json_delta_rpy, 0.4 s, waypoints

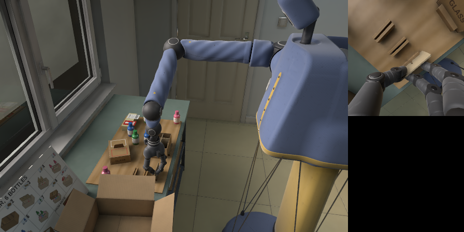R 671 127 69, 1 0 -100, -72 -69 -1, 12, tips 0 -8 176, 15 46 178, -15 7 176. Base. Camera 396 1185 1060, 14 -84 -52, -99 -17 1

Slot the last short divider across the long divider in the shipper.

{"arm": {"position": {"x": 0.4, "y": -8.3, "z": 79.5}, "rotation": {"roll": -0.1, "pitch": 0.1, "yaw": 3.6}, "grip": 0.00, "thumb": {"thumb_x": 0.0, "thumb_y": 3.6, "thumb_z": -1.3}, "index": {"index_x": 0.0, "index_y": 0.6, "index_z": 0.0}, "middle": {"middle_x": 0.0, "middle_y": -6.5, "middle_z": -2.9}}}
